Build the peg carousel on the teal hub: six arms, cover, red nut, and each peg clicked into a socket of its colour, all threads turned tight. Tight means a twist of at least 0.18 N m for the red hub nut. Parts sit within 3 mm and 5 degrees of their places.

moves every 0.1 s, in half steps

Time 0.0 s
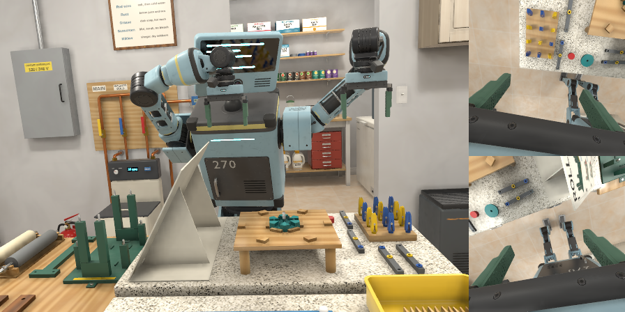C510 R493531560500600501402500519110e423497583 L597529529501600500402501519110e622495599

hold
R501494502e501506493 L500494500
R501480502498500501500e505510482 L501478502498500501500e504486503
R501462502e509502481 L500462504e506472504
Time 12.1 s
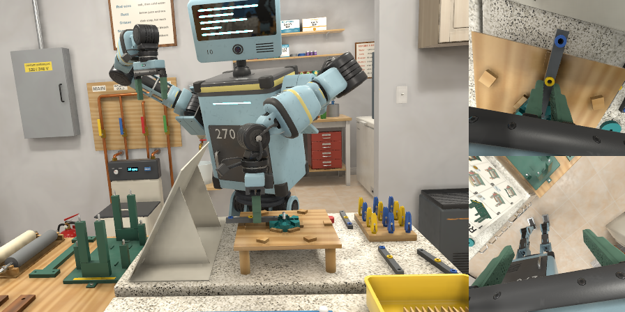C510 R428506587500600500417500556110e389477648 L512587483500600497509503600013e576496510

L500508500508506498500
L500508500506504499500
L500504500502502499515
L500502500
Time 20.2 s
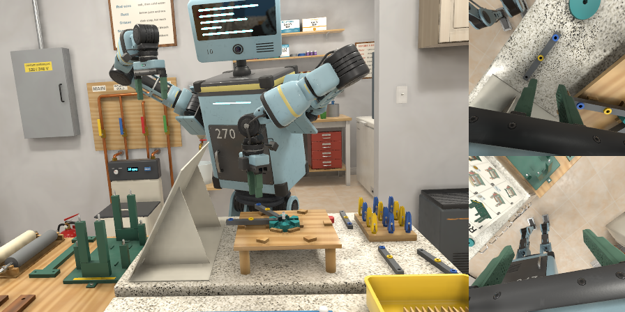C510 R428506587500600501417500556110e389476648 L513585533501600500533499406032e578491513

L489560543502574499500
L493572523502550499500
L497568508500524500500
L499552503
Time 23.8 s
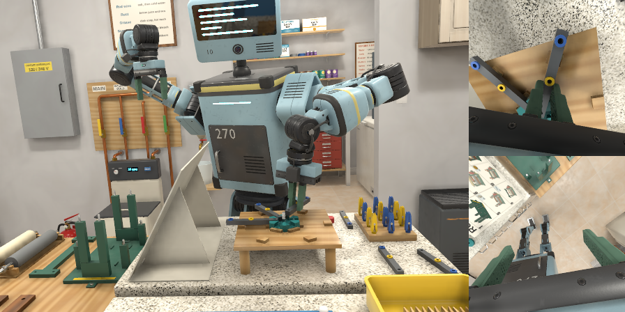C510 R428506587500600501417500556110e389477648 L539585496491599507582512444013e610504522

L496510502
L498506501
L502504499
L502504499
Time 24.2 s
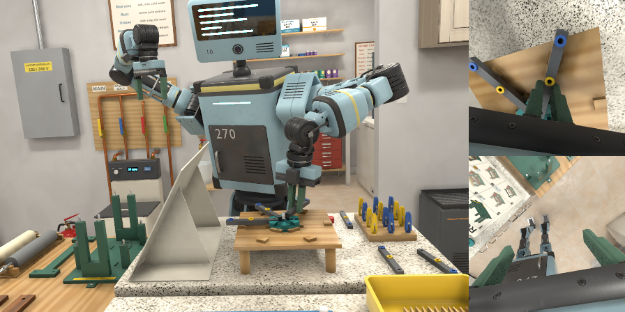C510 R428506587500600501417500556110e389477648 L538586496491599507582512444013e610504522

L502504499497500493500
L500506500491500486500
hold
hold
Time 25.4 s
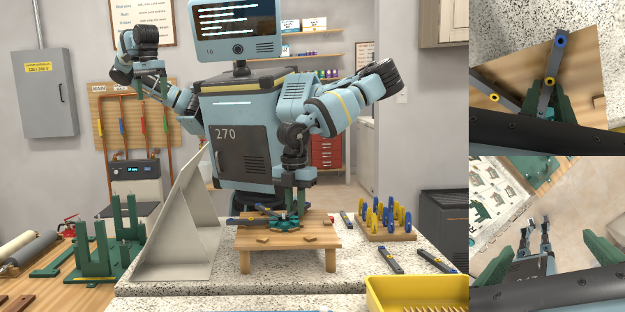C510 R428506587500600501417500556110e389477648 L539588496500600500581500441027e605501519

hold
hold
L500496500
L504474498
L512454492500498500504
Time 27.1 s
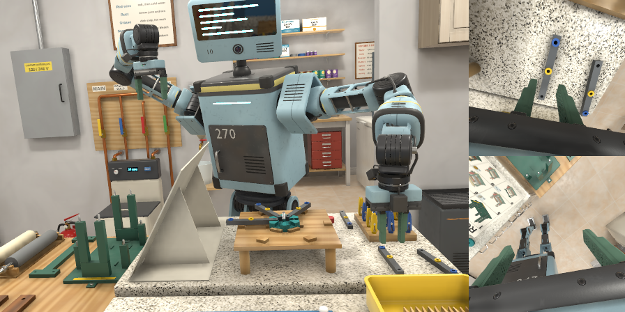C510 R428506587501600501417500556110e389477648 L589597458500600501600500496032e615512524

L502532495
L500510500
hold
hold
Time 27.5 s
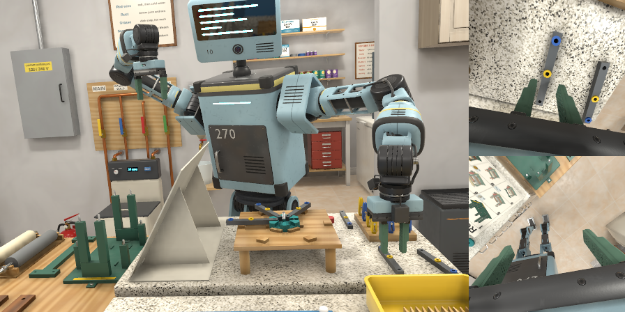C510 R428506587500600500417500556110e389476648 L590601458500600500600500496032e613513523

L496516497500502500500
L494532496
L495538498
L498532501500500500468
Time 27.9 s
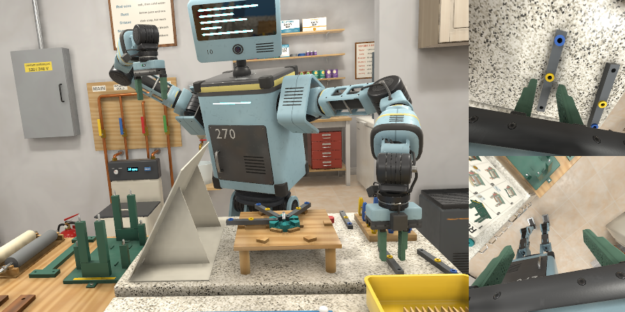C510 R428506587501600501417500556110e389477648 L589607457500600501600500496032e611514521

L501520502
L500506500
hold
L500496500
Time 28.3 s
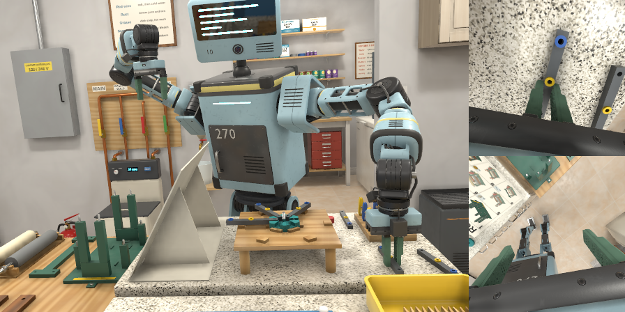C510 R428506587500600500417500556110e389477648 L589609457500600501600500495013e610515520

L500474500
L500446500500498500500
L492416502500484500500
L481400507500466500500
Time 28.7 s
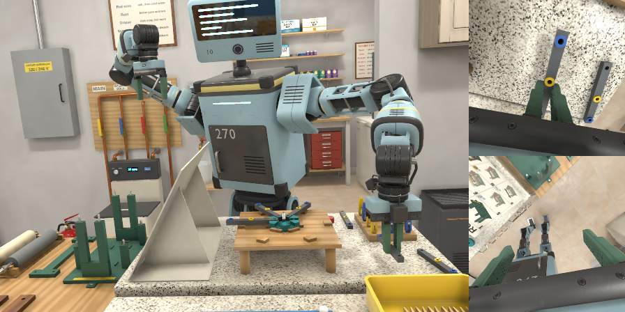C510 R428506587500600501417500556110e389477648 L588598457500600500600500500013e614512523

L455414508502442499500
L433438512502420499500
L417456512502410499500
L411468513502408499500
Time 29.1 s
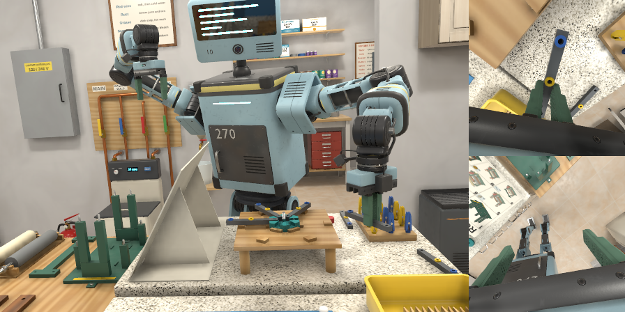C510 R428506587501600501417500556110e389477648 L575583459501600500585499552013e612505523

L407476513500410500500
L408480512497410499500e446456479
L411480513496412497500
L409478514496412497500
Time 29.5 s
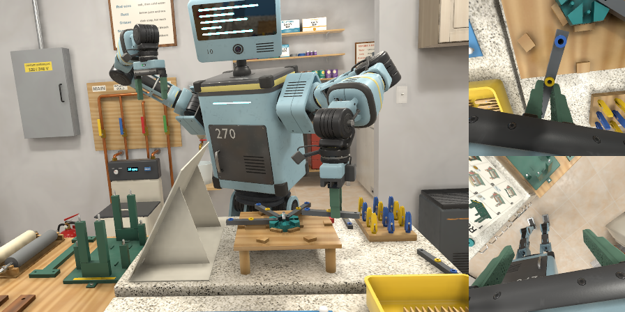C510 R428506587500600500417500556110e389476648 L556578462502600499534500594013e600495519

L409480514495410498500
L409480514494408496500
L406480516492406497500
L405484514490404498500
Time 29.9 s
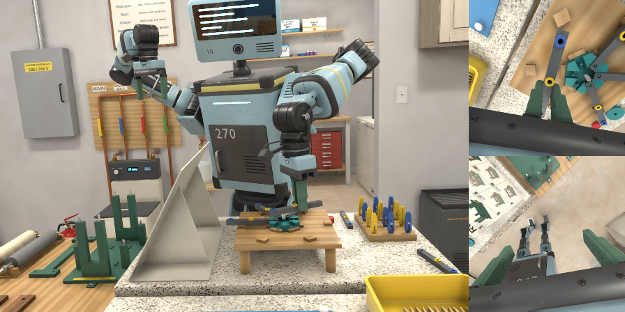C510 R428506587500600501417500556110e389476648 L536574466507600496467506594013e583487516

L408510512489402501500
L419538511489408501500
L452554507494442501500e444522484
L483552501496478502500e490538483
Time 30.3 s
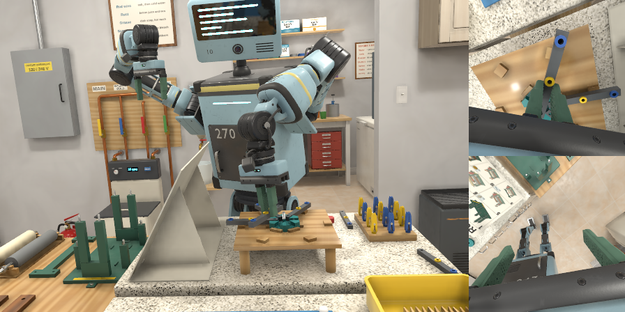C510 R428506587501600501417500556110e389476648 L519580468511599494419512557013e565486513

L500532500e507528488
L502510499e505510496
Le502502499
hold
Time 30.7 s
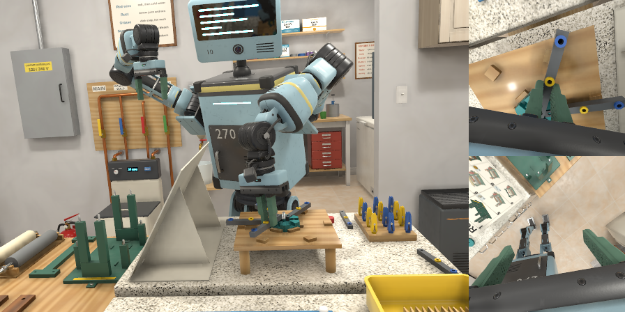C510 R428506587500600500417500556110e389477648 L519584468510599493418512556013e567490512

hold
hold
L505502496500498500500
L507504492e506512495
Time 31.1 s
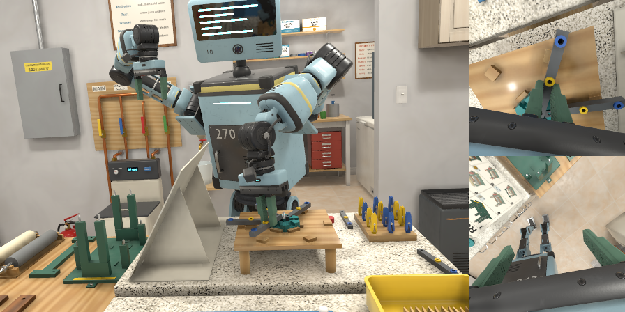C510 R428506587500600501417500556110e389477648 L519584468510599493418512555013e567490512

L506506493499498498500e510518493
L503506496e508516494
L500504500500500500500e507512497
L500506500e507512497
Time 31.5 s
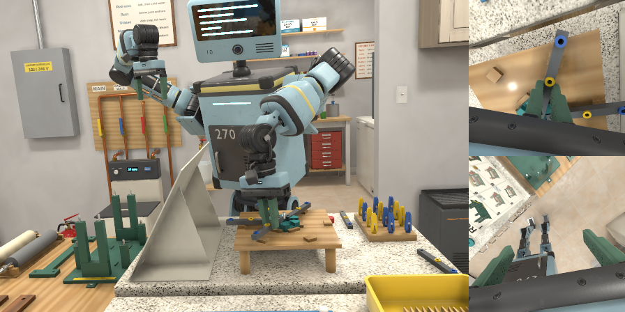C510 R428506587500600501417500556110e389477647 L520586467511599493417513555013e569493511

L498504501e507512497
Le507512497
L500502500503500507500
L502506499509500514500
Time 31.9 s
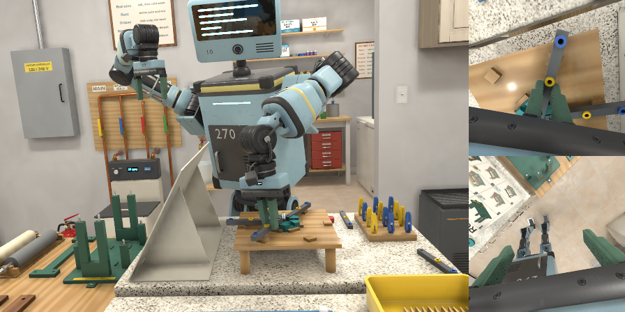C510 R428506587500600500417500556110e389476648 L520586467509599494417510555013e571496510

L502506499508500512500
hold
hold
hold
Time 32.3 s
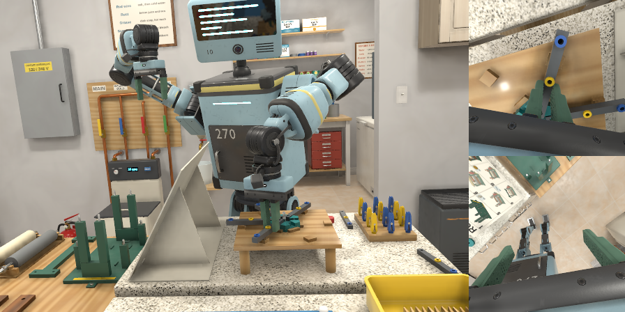C510 R428506587501600501417500556110e389477648 L520587467503600498417504555013e573498510

L498502501502504504500
L498506501505506506500
L500508500
L500506500501502502515
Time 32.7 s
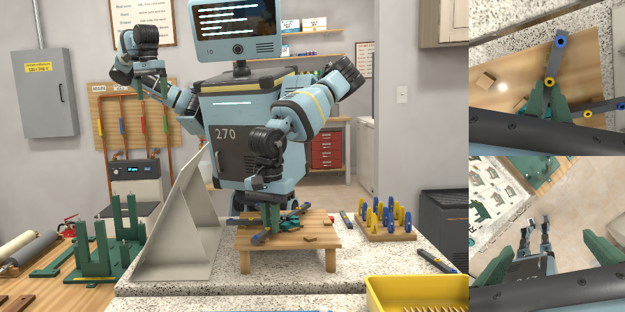C510 R428506587500600501417500556110e389477648 L520588467501600500418500557013e574499509

L500504500
hold
hold
L500496500
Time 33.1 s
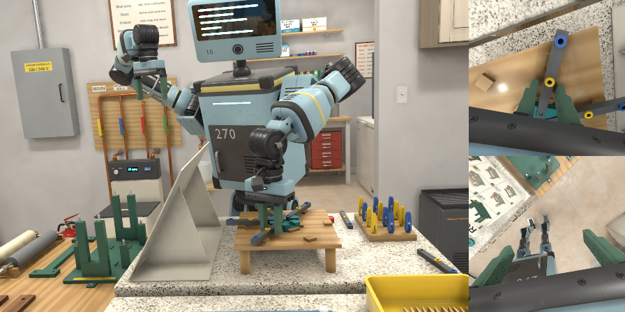C510 R428506587500600501417500556110e389477648 L520589467500600500418500558028e574499509

L500474500
L501444502
L499412503
L501390502
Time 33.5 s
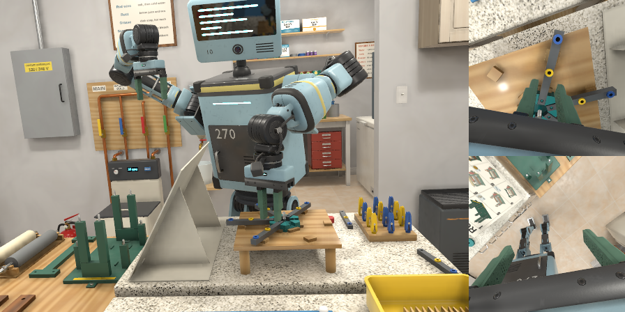C510 R428506587500600501417500556110e389477648 L520578467500600500418500558028e577494511

L500378500
L500378500
L500380500
L501386502502502499500
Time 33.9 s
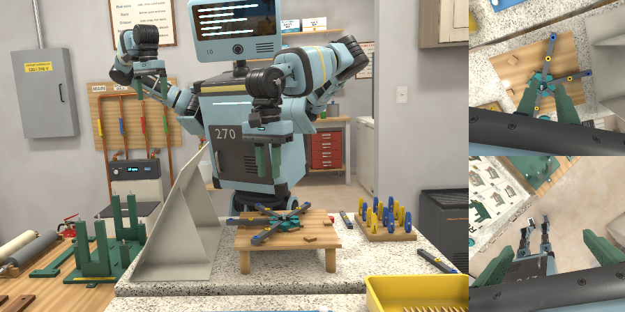C510 R428506587501600501417500556110e389477647 L520551467500600500418500558028e579484516

L499410503
L500436500
L500468500
L500490500
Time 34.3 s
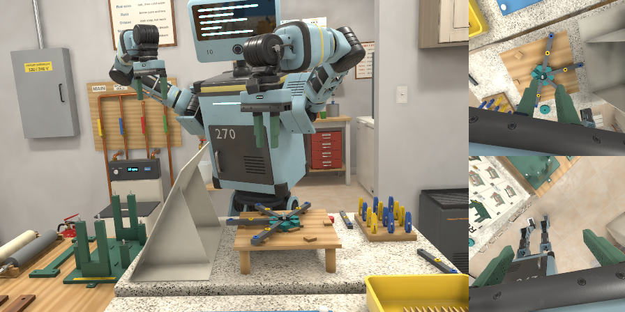C510 R428506587501600501417500556110e389477647 L520536467500600500419500558028e577479518

hold
hold
B500499500
B502494502
B504488503
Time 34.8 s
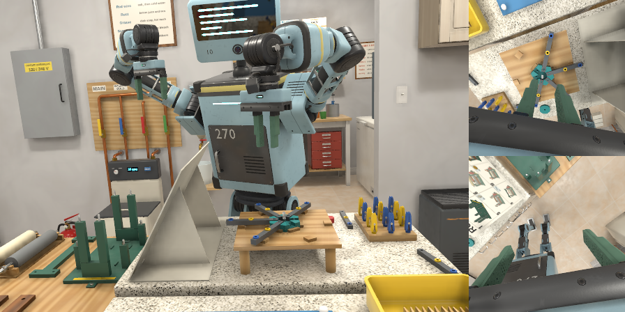C510 R428506587500600501417500555110e388477648 L520536467500600500419500558028e577479519

B507483505
B509477506
B510473507
B511469508
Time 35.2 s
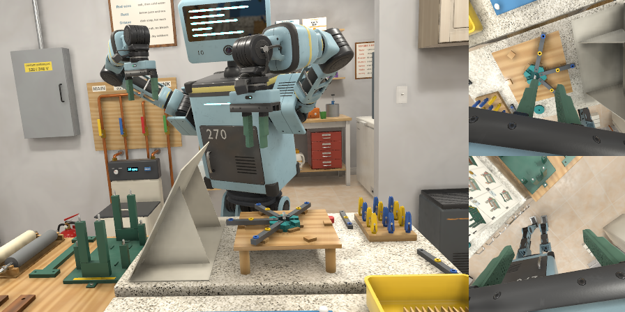C510 R418506588500600501416500554110e378477648 L512536470500600500418500557028e569479522

B513467509
B514465510
B513465509
B513466509
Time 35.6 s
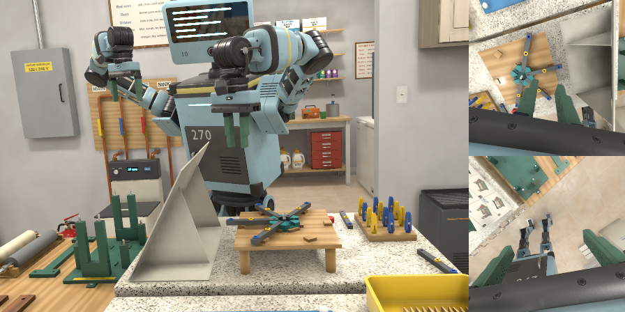C510 R403506589500600501414500552110e362477647 L501536473501600500416500554028e556479527

B512468509
B511470508
L502500499 B510474507
B509478506
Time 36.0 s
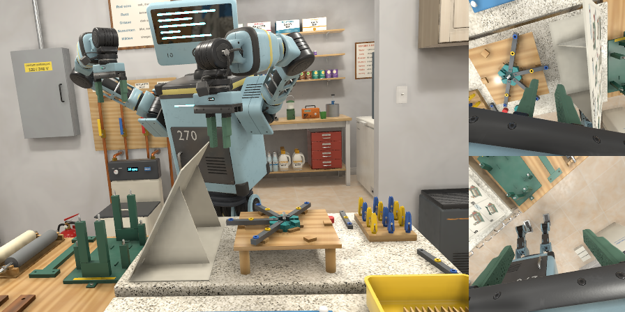C510 R391506589501600501413500549110e347477647 L491536476501600500415500552028e545479531

B506484505
B504489503
hold
hold
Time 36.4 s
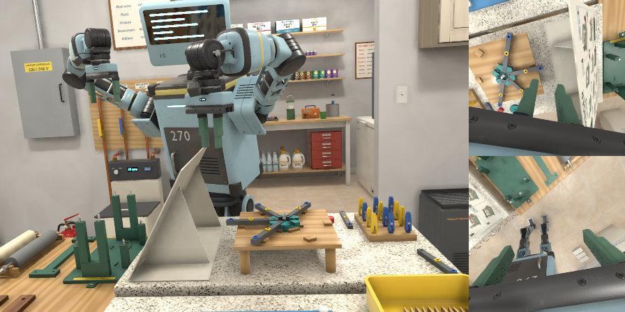C510 R385506589501600501413500549110e342477646 L487536477501600500414500551028e540479533

hold
hold
hold
hold
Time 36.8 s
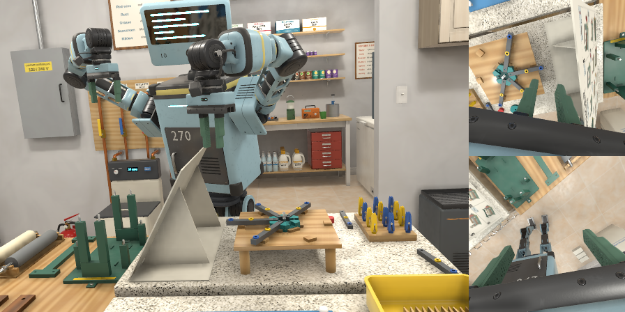C510 R386506589500600501413500549110e342477646 L487536477500600500414500551028e541479533

hold
hold
L519512511500498500496
L540526523500494500500
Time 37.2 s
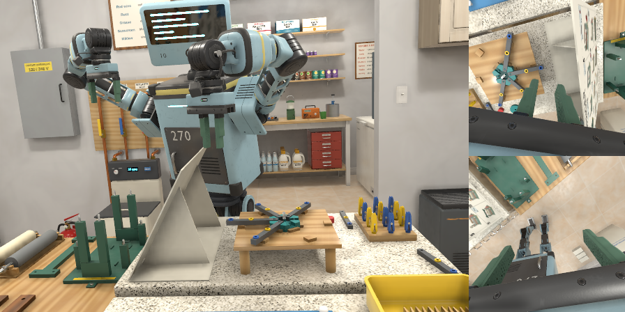C510 R386506589500600501413500549110e342477646 L488537478501600500414500551024e542479533

L564540538500490500500
L580550548500488500500
L587558554500488500500
L587560554500488500500
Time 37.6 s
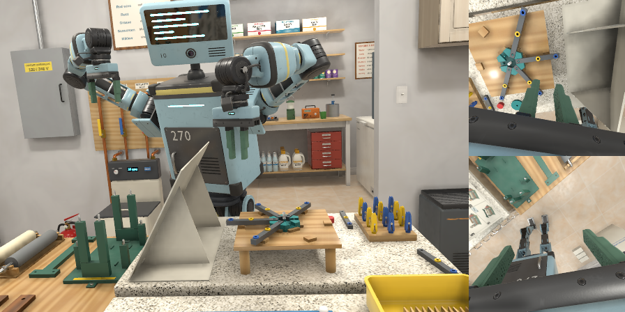C510 R386506589501600501413500549110e342477646 L505547488500600500410500544024e562484539

L592560554500488500500
L592558554502488499500
L586554552502488499500
L578552549501488497500
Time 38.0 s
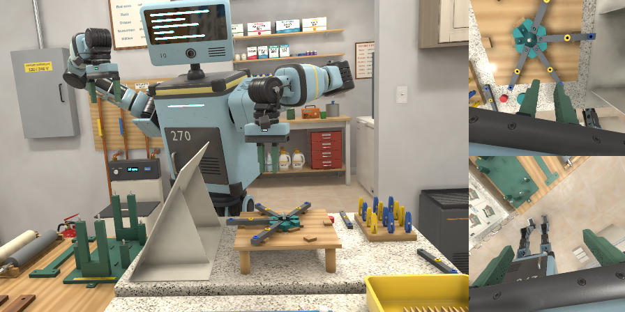C510 R386506589501600501413500549110e342477646 L524560500500600500406500535024e583501550

L572550546501488497500
L569548543502490499500e539664550
L569546543502490499500e526638561
L582552548501488497500e523602578
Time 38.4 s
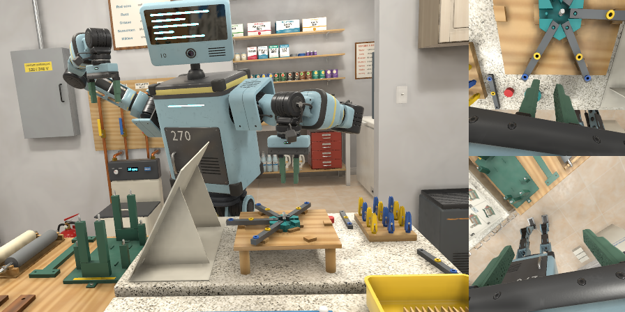C510 R386506589501600501413500549110e342477646 L538570509499600500404499528024e592534561

L592556554501488497500e527570595
L596560559501486497500e531538609
L595558557501486497500e530512610
L595558557501488497500e519512610
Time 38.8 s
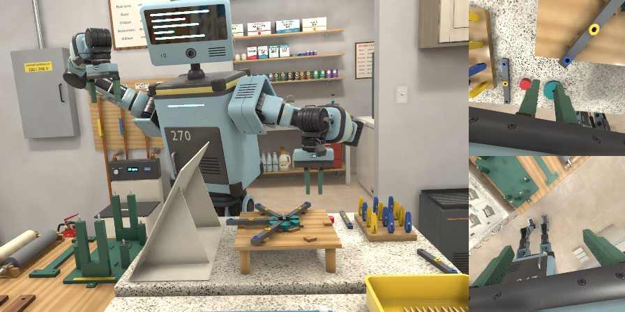C510 R386506589501600501413500549110e342476646 L558583521499600500402499519024e599545584

L593556556501488497500e506524603
L588560556501486497500e498528598
L582556552499488498500
L565546540500490500500
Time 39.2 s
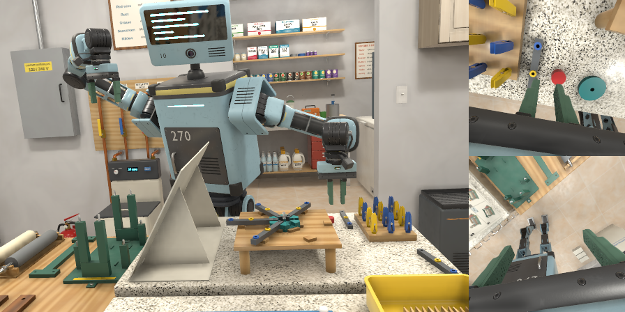C510 R386506589500600500413500549110e342477646 L577595532500600500400500510024e599550606

L545540530502494499500e487522539
L522524514
hold
L500500500500498500500
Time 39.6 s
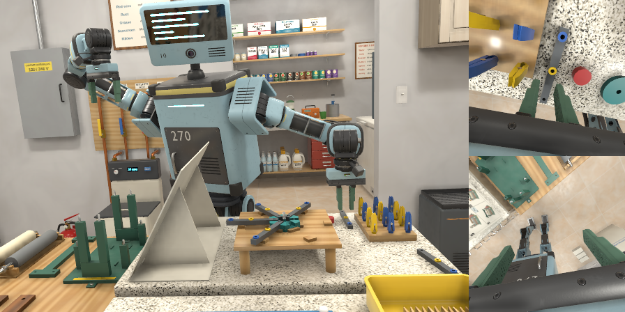C510 R386506589500600501413500549110e342477646 L583601536500600500400500507024e597553612

hold
L500500500500500500504
hold
L499502498
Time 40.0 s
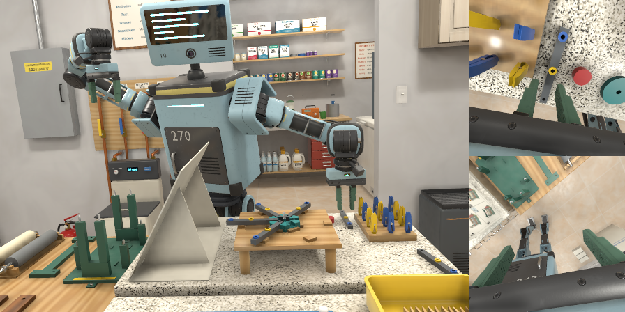C510 R386506589500600501413500549110e342477646 L583601536500600500400500507028e597553612

L496514497500502500500
L493526494500504500500
L494532496
L497530499500502500472
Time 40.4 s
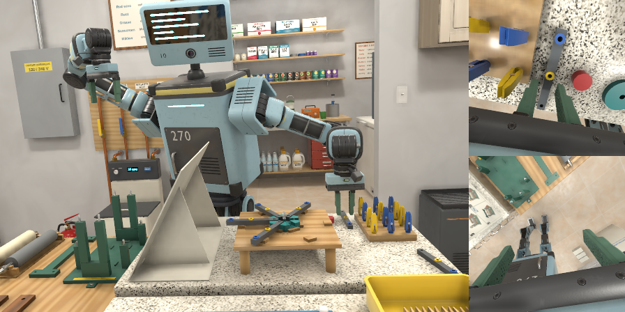C510 R386506589500600501413500549110e342477646 L582606536500600501400500509028e597554611

L500520500
hold
hold
L500498500
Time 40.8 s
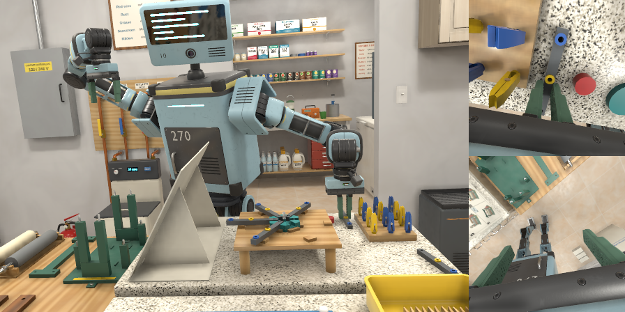C510 R386506589500600501413500549110e342477646 L582608536500600501400500509013e597555611

L500480500
L500452500500498500500
L496422495500492500500
L490404487500482500500
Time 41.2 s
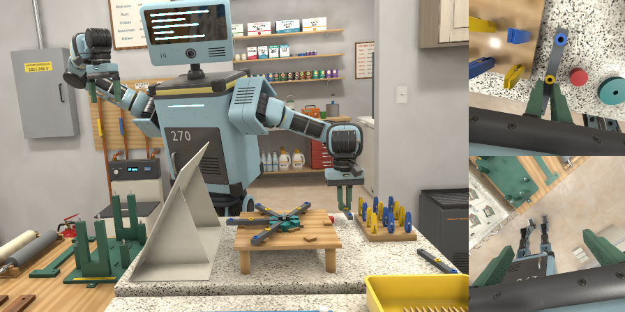C510 R386506589500600501413500549110e342477646 L582598535500600500400500506013e597553610

L473412457500458500500e518464439
L456432426500436500500e519448405
L443456407504424498500
L438474401506422499500
